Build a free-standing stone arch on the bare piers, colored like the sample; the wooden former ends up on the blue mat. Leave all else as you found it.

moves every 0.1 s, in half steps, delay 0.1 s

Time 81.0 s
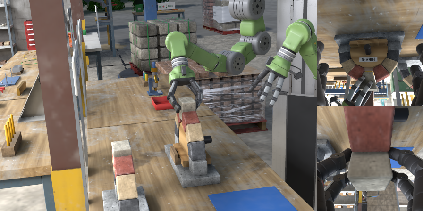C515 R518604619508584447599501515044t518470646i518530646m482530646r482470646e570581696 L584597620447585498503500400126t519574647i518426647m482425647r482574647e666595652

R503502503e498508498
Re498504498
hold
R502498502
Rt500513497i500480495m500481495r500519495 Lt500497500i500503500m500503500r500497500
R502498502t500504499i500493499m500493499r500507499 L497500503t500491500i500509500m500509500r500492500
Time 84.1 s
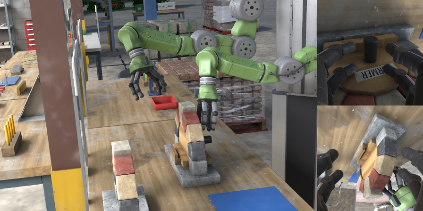C515 R486601664527589463582500558089t518447647i518552647m482553647r482448647e544559703 L535625625489593464514465407041t519529647i518471646m482471647r482529646e618583653

hold
hold
hold
hold
L502498500
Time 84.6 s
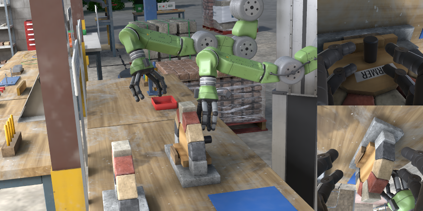C515 R486602665526589463581500558089t518447647i518552647m482553647r482448647e545559703 L535625625489593464514465407041t519529647i518471646m482471647r482529646e618583653

L502498498
hold
R504498501
hold
L502502500t500497500i500503500m500503500r500498500
L501516494t500497499i500505499m500505499r500495499
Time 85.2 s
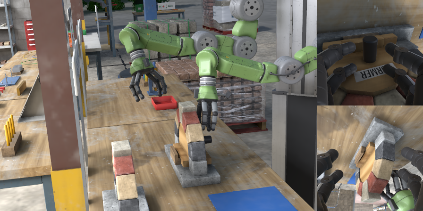C515 R486602665526589463581500558089t518447647i518552647m482553647r482448647e545559703 L535625625489593464514465407041t519528647i518471646m482471647r482529646e618583653

L499532485t500489497i500517496m500517496r500483496
L500538484t500499500i500502500m500502500r500498500
L499534485t500492499i500510498m500510498r500490498
L500522490t500504502i500493502m500493502r500507502
L501512494
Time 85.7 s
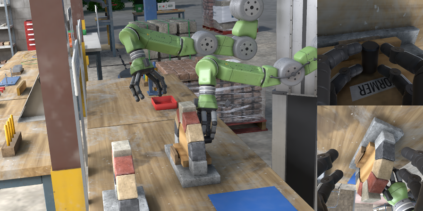C515 R486602665526589463581500558089t518447647i518552647m482553647r482448647e545559703 L534633621489593464514466407024t519520645i518481645m482482645r482518645e618584652

Lt500506501i500493502m500492502r500508502
Lt500502500i500497501r500503501
Li500499500m500499500
hold
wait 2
Lt500495500i500505500m500505500r500494500
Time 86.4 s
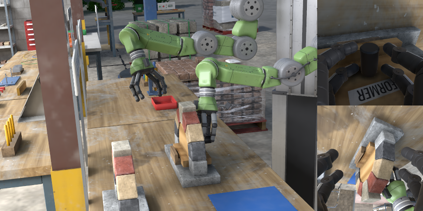C515 R486602665526589463581500558089t518447647i518552647m482553647r482448647e545559703 L534634621489593464514465407035t519526647i518474647m482475647r482526647e618584651

L504498501502500500500
Lt500495500i500505500m500505500r500494500
Lt500495500i500505500m500505500r500495500
Lt500499500i500503499m500503499r500497499
Lt500496498i500508497m500507497r500492497
Lt500492497i500513495m500512495r500487495
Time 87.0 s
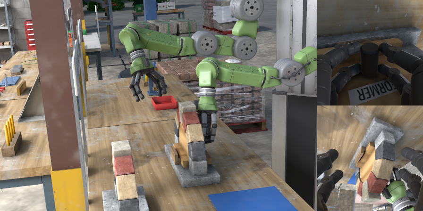C515 R486602665526589463581500558089t518447647i518552647m482553647r482448647e545559703 L534634621489593465514466407025t519520647i518479647m482480647r482520647e618584651

Lt500491497m500513496r500486495
Li500513496r500487495
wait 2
L512500503
L521500505
L525502506
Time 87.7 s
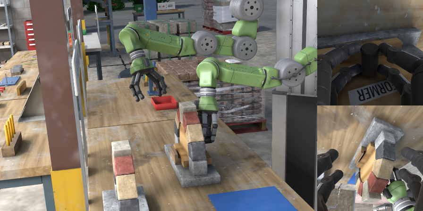C515 R486602665526589463581500558089t518447647i518552647m482553647r482448647e545559703 L535634621489593465515466407023t519519646i518480646m482481646r482518646e619585651

L521500505
L514500501
hold
hold
hold
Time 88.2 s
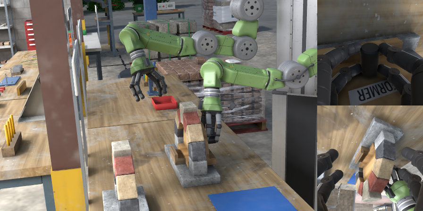C515 R486602665526589463581500558089t518447647i518552647m482553647r482448647e545559703 L538635622489593465515466407023t519519646i518480646m482481646r482519646e622587652

L510500502t500486494i500522491m500521491r500479491
L518500504t500478489i500533483m500532483r500468483
L528502504t500477489i500534482m500534482r500466482
L532502505t500477488i500535481m500534482r500465481
L534500506500502500500t500476488i500536480m500535481r500464480
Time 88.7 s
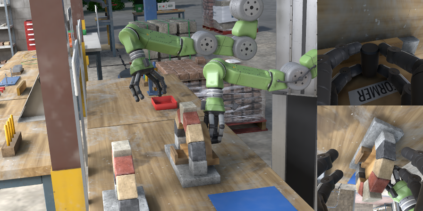C515 R486602665526589463581500558089t518447647i518552647m482553647r482448647e545559703 L542636622489593465515466407021t519518646i518481646m482482646r482518646e624589652

L534500506500502502500
L542504505498500510500t500476488i500537479m500536480r500464480
L552510508496500520500
L559522509495500530500
L559530509494500536500
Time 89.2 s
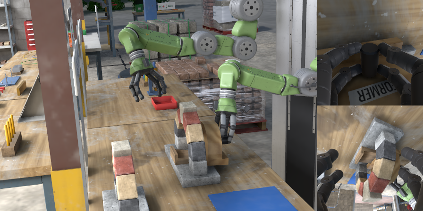C515 R486602665526589463581500558089t518447647i518552647m482553647r482448647e545559703 L551638624479590463517466408021t519517645i518481646m482482646r482518646e638596654

L550532507494500536500
L538530505495500532500
L522520503497500522500
L510510502499500512500
L502502500499500506500
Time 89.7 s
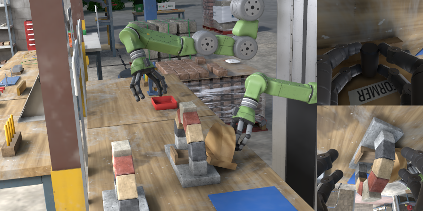C515 R487602665526589463581500558089t518447647i518552647m482553647r482448647e545559703 L560644625456581460526468409020t519517645i518481646m482481646r482517646e663605656

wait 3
L502496500t500487495i500521492m500520492r500480492
Lt500501500i500501500m500501500r500499500
L502496502i500499500m500499500r500501500
L503494503t500501500i500499500m500499500r500501500
L512484509500496500500t500501500i500499500m500499500r500501500
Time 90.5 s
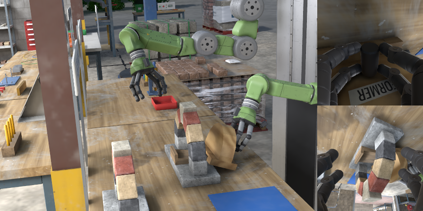C515 R486602665526589463581500558089t518447647i518552647m482553647r482448647e545559703 L561645625455580459526468409025t519520646i518479646m482480646r482519646e665605656

L525476518500492500500t500502500i500499500m500498500r500502500
L538466529504482501500t500509500i500492500m500492500r500509500
L548460533507472504500t500514500i500486500m500486500r500515500
L546458533512464509500t500518500i500483500m500482500r500519500
L538460529515460514500t500515500i500485500m500484500r500516500
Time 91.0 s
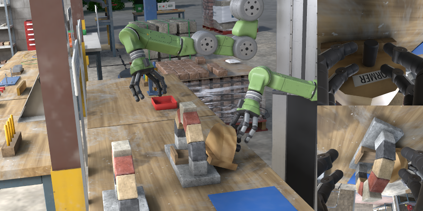C515 R486602665526589463581500558089t518447647i518552647m482553647r482448647e545559703 L567638630459580456538471412041t519529646i518471647m482472646r482527646e669604657

L526464522520456519500
L516466518523454526500
L506466512526452529500r500502500
L494466509528450531500
L483468502526448529500
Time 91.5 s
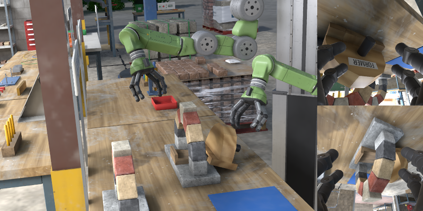C515 R486602665526589463581500558089t518447647i518552647m482553647r482448647e545559703 L573628636461581456572497431071t519544646i518457647m482457646r482543646e670602657

L474468498525448524500
L464468494524446522500
L459470493522444519500
L455472490516444518500
L456476488511446517500
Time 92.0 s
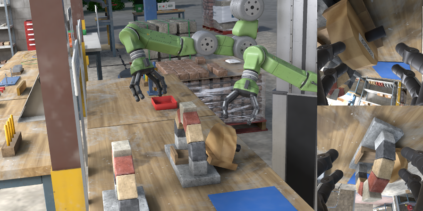C515 R486602665526589463581500558089t518447647i518552647m482553647r482448647e545559703 L565620635465582455593527475071t519544646i518457647m482457646r482543646e658599658

L462488485505450513500
L471500485501458506500
L484502490500476502500
L495498497500492502500
hold
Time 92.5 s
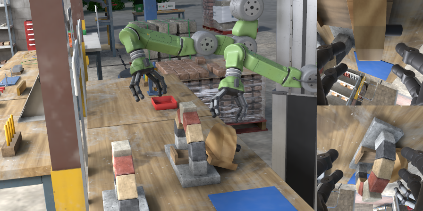C515 R486602665526589463581500558089t518447647i518552647m482553647r482448647e545559703 L556618631477582447593535514071t519544646i518457647m482456646r482543646e643594659

hold
hold
L504500501
L501510496t499495500i500505500m500505500r500495500
L495528487
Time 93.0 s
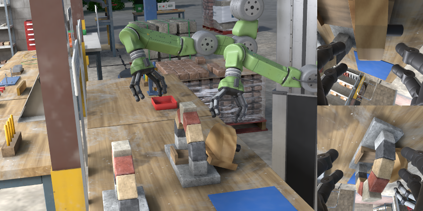C515 R486602665526589463581500558089t518447647i518552647m482553647r482448647e545559703 L556618631476582447592536514071t519544646i518457647m482457646r482543647e643594659

L490540479t500499500i500501500m500501500r500499500
L491544475t500492500i500511499m500512499r500488499
L493536478t500498500i500502500m500502500r500498500
L496524483t500493500i500510499m500510499r500490499
L498512491t500502500i500497500m500497500r500504500
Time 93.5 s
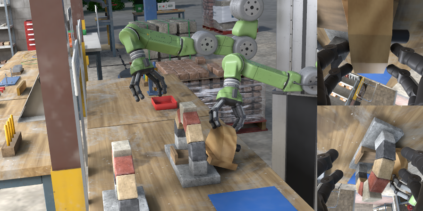C515 R486602665526589463581500558089t518447647i518552647m482553647r482448647e545559703 L553628626477582447592535514055t518536646i518465646m482465646r482534646e642596657

hold
Lm500495501
hold
hold
L502500500t500495500i500505500m500506500r500494500
Lt500490500i500510500m500511500r500490500
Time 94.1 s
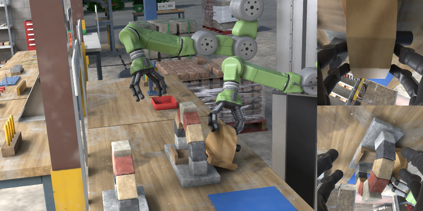C515 R486602665526589463581500558089t518447647i518552647m482553647r482448647e545559703 L552629625477582447592536514059t518538646i518463646m482462647r482538646e642596657

L502500500502500500500t500491499i500514498m500514498r500487498
Lt500499500i500501500m500501500r500499500
Lt500489498i500515497m500516496r500484497
Lt500475492i500534487m500535486r500465487
Lt500463484i500550474m500550473r500450474
Lt500466485i500547476m500548475r500453476
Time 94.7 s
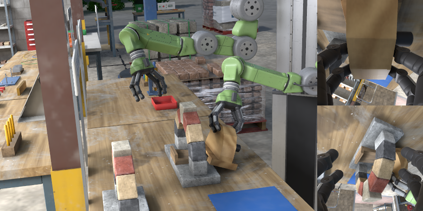C515 R486602665526589463581500558089t518447647i518552647m482553647r482448647e545559703 L552629625477582448592535514044t518530646i518470646m482470646r482530646e642596657

L502494498t500469487i500544479m500544479r500457480
L508482483t500471489i500541482m500542481r500460482
L510470463500502500500t500472490i500539483m500540483r500461484
L511464433501504496500t500473490i500538484m500539483r500462484
L513462407503506495500t500474490m500538484r500463485
L513466390508508494500t500474491i500537485r500464485
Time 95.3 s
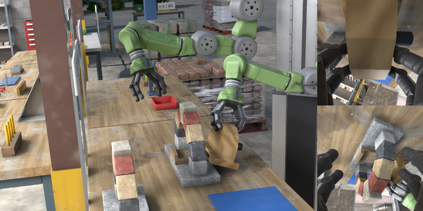C515 R486602665526589463581500558089t518447647i518552647m482553647r482448647e545559703 L553625617477583449593534513043t518530646i518470646m482470646r482530646e642595655

L512474386510508494500
L512484386508508494500
L512488386506508493500t500475491i500536485m500537485r500464486
L511492388502510490500
L511494388499510487500r500465486
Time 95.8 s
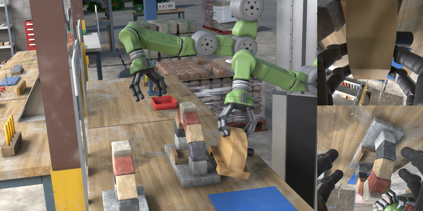C515 R486602665526589463581500558089t518447647i518552647m482553647r482448647e545559703 L556621587480588457596526508043t518530646i518470646m482470646r482530646e637591642

L511498388495508485500
L511500388492508482500
L509504389490508481500
L508506391490508481500
L508510393491508484500
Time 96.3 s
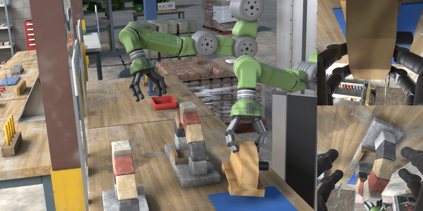C515 R486602665526589463581500558089t518447647i518552647m482553647r482448647e545559703 L558622557490589456599511500043t518530646i518470646m482470646r482530646e628583627

L507512397492508488500
L507516415495506493500
L505514442497502497500
L502508472
hold
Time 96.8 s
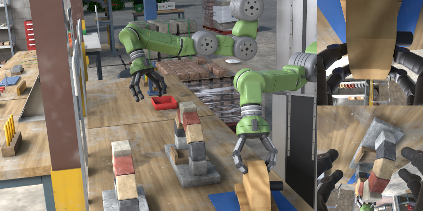C515 R486602665526589463581500558089t518447647i518552647m482553647r482448647e545559703 L560628532497588453600500495043t518530646i518470646m482470646r482530646e621572613

hold
hold
L503494503
hold
hold
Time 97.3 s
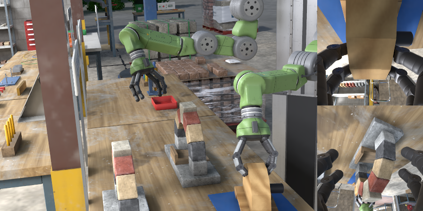C515 R486602665526589463581500558089t518447647i518552647m482553647r482448647e545559703 L560628531497588452600501495043t518530646i518470646m482470646r482530646e621571612

L505494503
hold
hold
hold
L503504503
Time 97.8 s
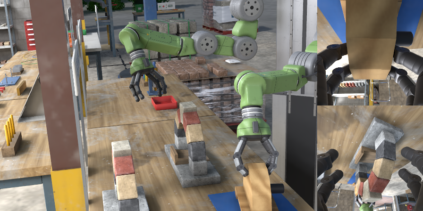C515 R486602665526589463581500558089t518447647i518552647m482553647r482448647e545559703 L560628531497588452600501495043t518530646i518470646m482470646r482530646e621571612

L503512503
L503512503
L502504502498500500500
hold
hold
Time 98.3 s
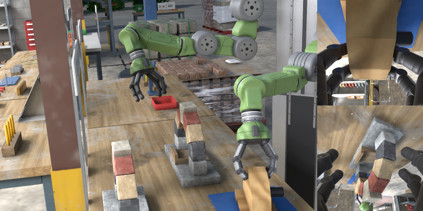C515 R486602665526589463581500558089t518447647i518552647m482553647r482448647e545559703 L560631531497588452600500495043t518530646i518470646m482470646r482530646e621572612

hold
L505498503t500487497i500519495m500520495r500481495
Lt500501500i500501500m500501500r500499500
L505496503i500499500m500499500r500501500
L505494505t500501500i500499500m500499500r500501500
L505478513t500502500i500499500m500499500r500502500
L507458524t500503500i500499500m500499500r500502500
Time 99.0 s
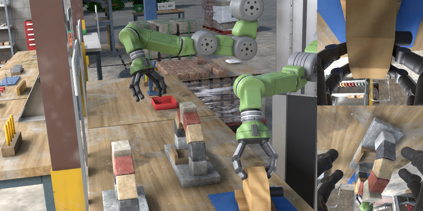C515 R486602665526589463581500558089t518447647i518552647m482553647r482448647e545559703 L560630532497587451600500495049t518532646i518467646m482467647r482532646e621572613

L506436536t500508500i500492500m500492500r500508500
L506420544t500513500i500485499m500486499r500513500
L505412548i500488499m500489499e502500519
L506416546i500494500m500494500e496496516
L506436536
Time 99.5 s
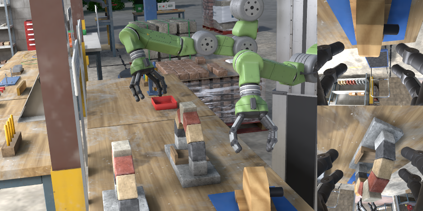C515 R486602665526589463581500558089t518447647i518552647m482553647r482448647e545559703 L561612542497587451600501494075t518545646i518454646m482455646r482544646e623574618

L505456524
L503478513
hold
L504498501
hold
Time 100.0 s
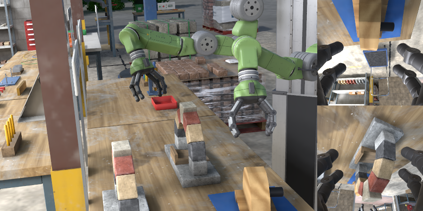C515 R486602665526589463581500558089t518447647i518552647m482553647r482448647e545559703 L561604547497587451600500494076t518546646i518454646m482454647r482545646e623573620

hold
hold
hold
hold
hold
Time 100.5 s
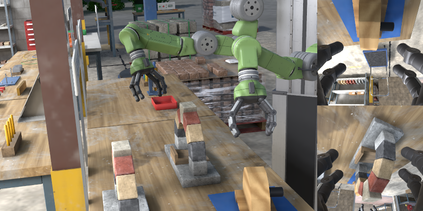C515 R486602665526589463581500558089t518447647i518552647m482553647r482448647e545559703 L561604547497587451600500495076t518546646i518454646m482454647r482545646e622573620

hold
hold
hold
hold
hold
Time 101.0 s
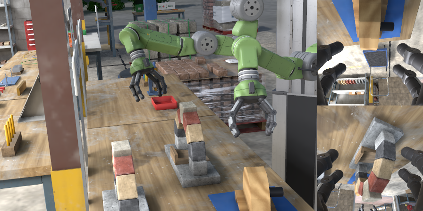C515 R486602665526589463581500558089t518447647i518552647m482553647r482448647e545559703 L561604547497587451600500495076t518546646i518454646m482454647r482545646e622573620

done
